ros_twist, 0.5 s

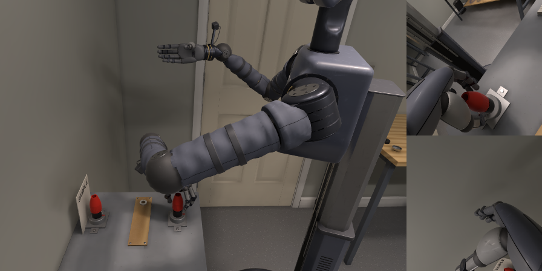R 542 -178 516, 27 95 17, 95 -23 -20, 96, tips 15 -12 123, 21 106 124, 4 106 125, -13 107 122, -28 104 102. L 397 127 78, 0 -1 -100, 100 -6 0, 45, tips 15 -17 124, 24 -77 126, 6 -77 126, -10 -41 66, -21 -39 59. Base. Camera 144 831 741, 22 -85 -47, -96 -28 6

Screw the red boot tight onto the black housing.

right_twist: {linear: {x: 0.000, y: 0.000, z: 0.000}, angular: {x: 0.00, y: 0.00, z: 0.00}}
right_gripper: {position: 0.096}
right_thumb: {thumb_x: 0.000, thumb_y: 0.000, thumb_z: 0.000}
right_index: {index_x: 0.000, index_y: 0.000, index_z: 0.000}
right_middle: {middle_x: 0.000, middle_y: 0.000, middle_z: 0.000}
right_ring: {ring_x: 0.000, ring_y: 0.000, ring_z: 0.000}
right_little: {little_x: 0.000, little_y: 0.000, little_z: 0.000}
left_twist: {linear: {x: 0.001, y: 0.000, z: 0.000}, angular: {x: 0.01, y: 0.02, z: 2.10}}
left_gripper: {position: 0.045}
left_thumb: {thumb_x: 0.000, thumb_y: 0.000, thumb_z: 0.000}
left_index: {index_x: 0.000, index_y: 0.000, index_z: 0.000}
left_middle: {middle_x: 0.000, middle_y: 0.000, middle_z: 0.000}
left_ring: {ring_x: 0.000, ring_y: 0.000, ring_z: 0.000}
left_little: {little_x: 0.000, little_y: 0.000, little_z: 0.000}
cmd_vel: {linear: {x: 0.000, y: 0.000}, angular: {z: 0.000}}
